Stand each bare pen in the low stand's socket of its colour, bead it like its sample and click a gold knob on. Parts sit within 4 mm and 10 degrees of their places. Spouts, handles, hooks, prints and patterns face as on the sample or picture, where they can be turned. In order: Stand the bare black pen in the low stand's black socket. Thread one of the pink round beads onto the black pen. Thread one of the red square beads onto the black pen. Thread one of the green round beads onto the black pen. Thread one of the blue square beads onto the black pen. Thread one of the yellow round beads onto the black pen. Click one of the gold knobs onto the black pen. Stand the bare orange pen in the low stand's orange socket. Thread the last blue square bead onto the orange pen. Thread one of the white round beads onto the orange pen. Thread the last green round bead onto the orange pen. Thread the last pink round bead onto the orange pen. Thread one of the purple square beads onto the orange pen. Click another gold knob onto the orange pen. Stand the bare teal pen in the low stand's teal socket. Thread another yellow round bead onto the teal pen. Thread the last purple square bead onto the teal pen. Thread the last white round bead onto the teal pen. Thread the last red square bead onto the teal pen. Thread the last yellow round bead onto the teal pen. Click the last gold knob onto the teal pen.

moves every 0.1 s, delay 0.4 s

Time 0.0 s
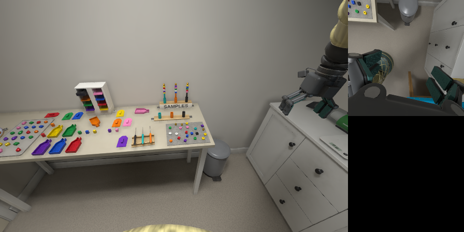C539 R620577353499600501599501486112e538464284

hold
B500500504
B500500515
B500500531
R498500502 B500500545
R497500502 B500500556
B500500564
R499499500 B500500570
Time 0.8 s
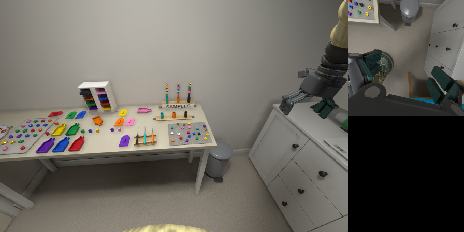C538 R620577353499600501599501486112e538464284

B500500571
B500500570
B500500564
B500500555
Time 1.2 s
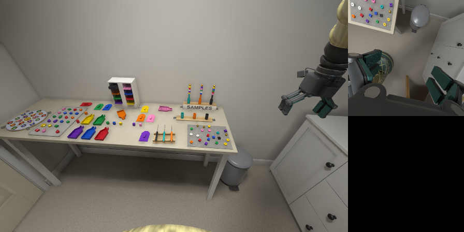C539 R620577353499600501599501486112e538464284

B500500544
B500500530
R501500498 B500500515
R502500497
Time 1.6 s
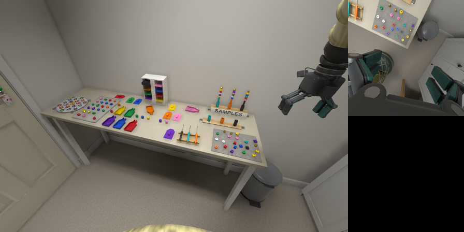C539 R620577353500600500599501486112e538464284

hold
hold
hold
R492505504498500500460
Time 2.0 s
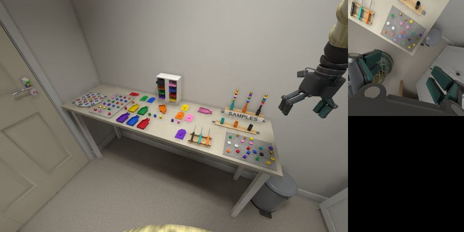C539 R620577353500600500599501486112e538464284

R484511508496501501460
R473518515494502501460e499506511
R465523519493502502460e501508514
R462525520492502502471e503509516
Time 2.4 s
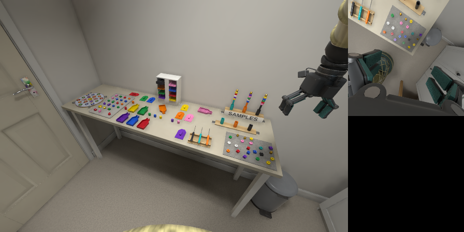C538 R619578353499600500599501486112e538464285

R461527521491502502500e509509517
R460527522491502503500e512510519
R460527522492502503500e515511520
R460527521492502502500e510514523
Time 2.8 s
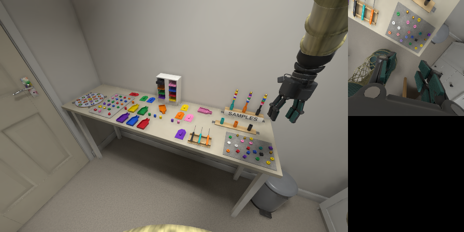C539 R605587361497599489598501483047e537468291

R460527521491502502500e512516525
R460526522491502503500e507520527
R460527522492502503500e508522528
R460527522492502503500e509523528
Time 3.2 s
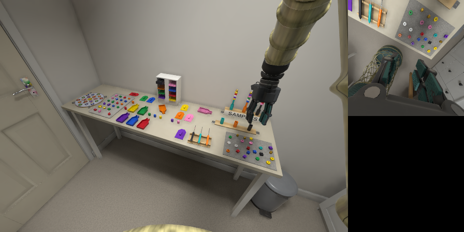C539 R588599370493597476598502480046e541473300

R460526521492502503500e503527530
R460527521491502503500e505529530
R459527522491502502500e509531530
R461526522492503502500
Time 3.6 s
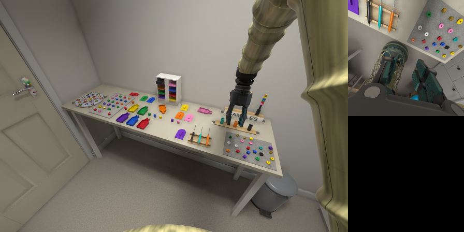C539 R571610380489592463597502477046e545483313

R461527521492503503500
R460528520492502503500e501539529
R461530520493502502500e508540527
R466531518494502502500
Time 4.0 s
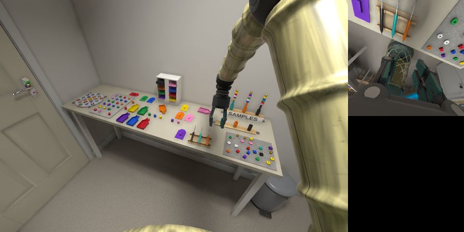C539 R553622389485586451596501473046e545497326

R470531515495501502500
R476525512497501501500
R485518508498501501500
R494509503
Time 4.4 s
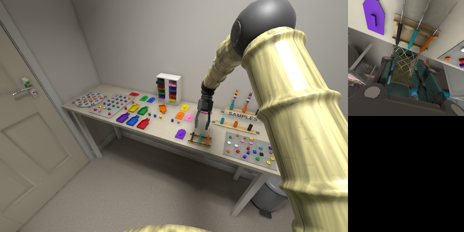C539 R539633397482580443596501471046e546510335

hold
hold
R499499500
hold
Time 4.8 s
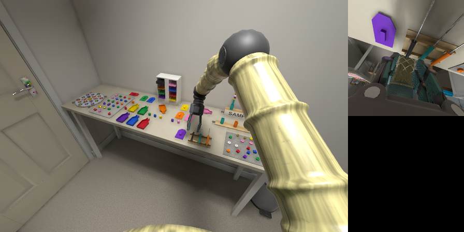C539 R530643402480577439595501470046e544525343

R501504500500500500484
R502511499
R502518499501501500500
R502520500
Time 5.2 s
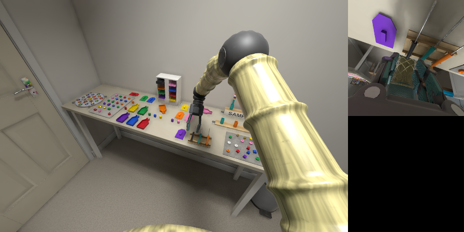C539 R530643402480577439595501470046e544524343

R501516500
R500510500
R500505500
hold
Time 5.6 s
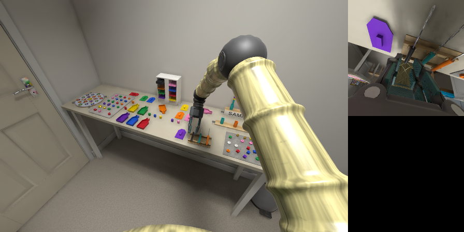C539 R530649402479577440595501469030e545528344

R500500499
R500500499500500500470
hold
hold
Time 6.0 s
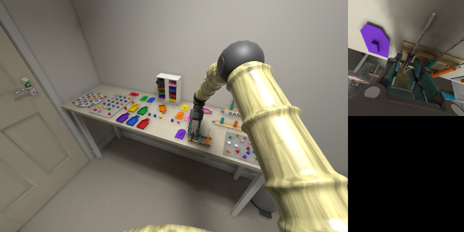C539 R531652402479577440595501469030e545530345

hold
hold
hold
hold
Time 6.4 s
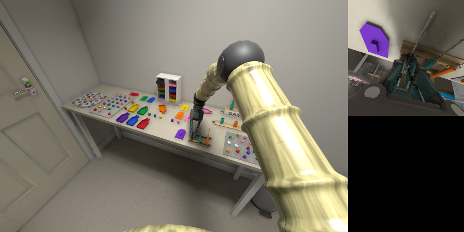C539 R531652402479577440595501469011e545530345

hold
R499499500
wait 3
R500490500502500500500
R502479500505500499500
R510471499510499497500
R521470499514499495500
R534478500517499495500
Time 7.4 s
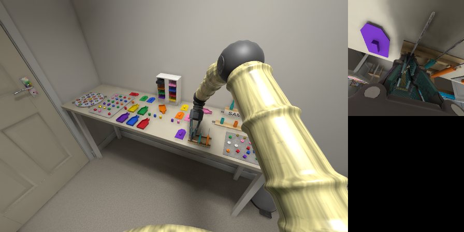C539 R530652402479577440595501469011e545528344

R544487500517499495500
R548492501517499495500e508467479
R546493501518499494500
R546492501518499494500
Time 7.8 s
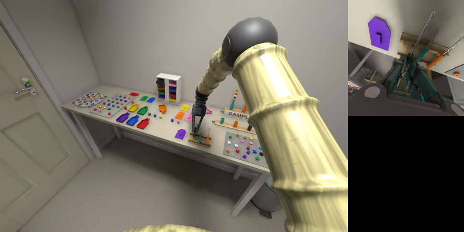C539 R537640402484587454595502470011e545511336

R548491501518499494500
R549492501518499495500
R548492501518499495500
R547492500517500494500
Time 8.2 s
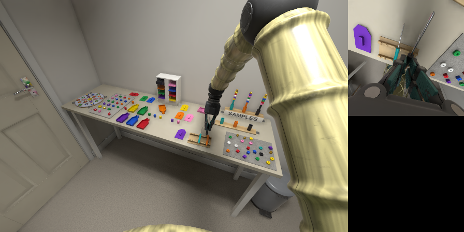C539 R557637402491597479596503472011e550498327

R546492501517501494500
R547493501518502494500
R547493501517502494500
R546494501517503494500
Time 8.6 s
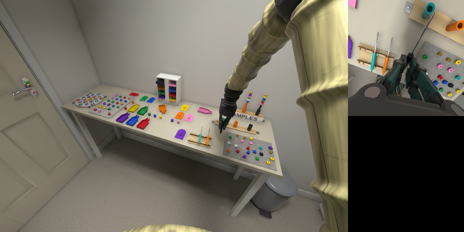C539 R578634402498600505596503473011e559488319

R545495501517505494500
R543496501517506494500
R541496503517506494500
R534498507517505493500
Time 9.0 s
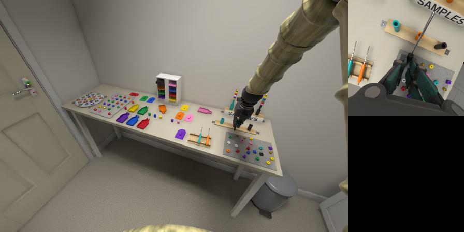C539 R599631403507595530596502471011e572483312

R527502510517503493500
R518504514516502493500
R512506516515501494500
R507507516512500496500
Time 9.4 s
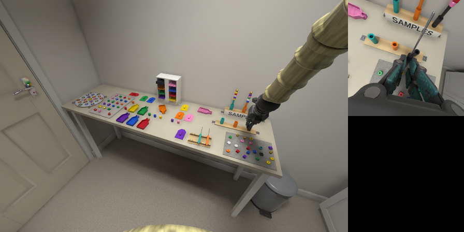C539 R617629403519583552593501464011e584483309

R505506515508500497500
R503504509
hold
hold
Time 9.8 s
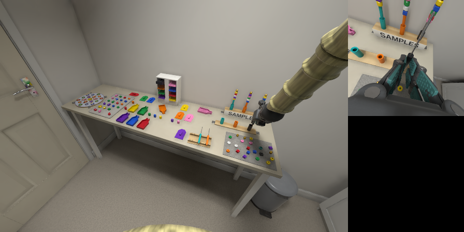C539 R625631409528568568592501462011e592489312

hold
R500500500
R499500501
hold
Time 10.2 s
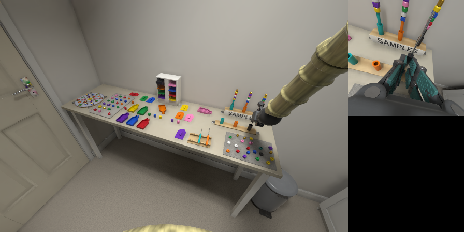C539 R626632412529564571592501461011e593491314

R500500500
hold
R500500500
hold
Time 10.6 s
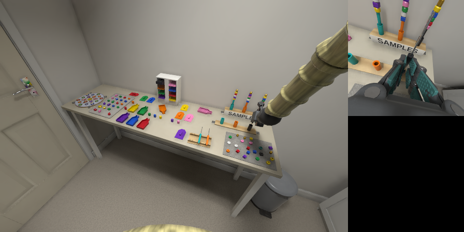C539 R626632413529564571592501462011e592491314

hold
R499505500
R499510500500500499500
R499513500
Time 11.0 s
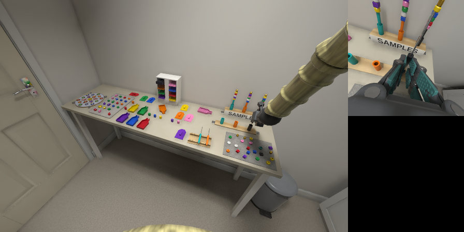C539 R626632413529564571592501462011e592491314

R499512500
R500512499e510509504
R500513499e510510505
R500515500e507511507
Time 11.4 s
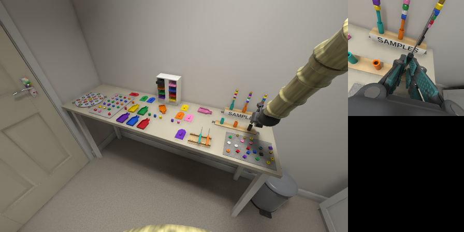C539 R626635413529564571592500462011e592494317

R499517500e504512508
R499513499e503510506
R499508499500499500519e503506503
hold
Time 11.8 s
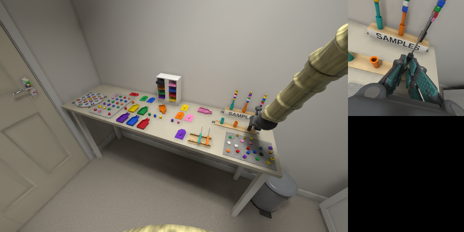C539 R626641413530563572592500461011e595498319

hold
hold
hold
hold
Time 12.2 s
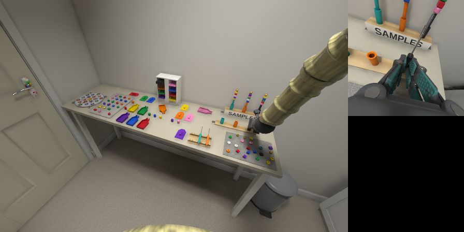C539 R626646413529563572593500462021e596501321

hold
R497494494498498501500
R495488487494496502500
R493482480490494503500
R492481478487493504500
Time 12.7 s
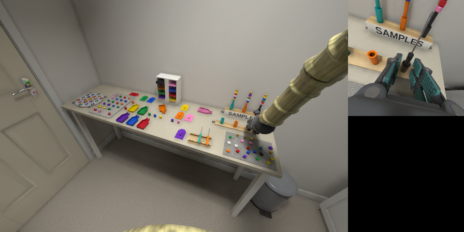C539 R626646413529563572593500462030e596501321

R493487480484494505500
R494494483483496506500
R495499486482498505500
R495502487481499505500
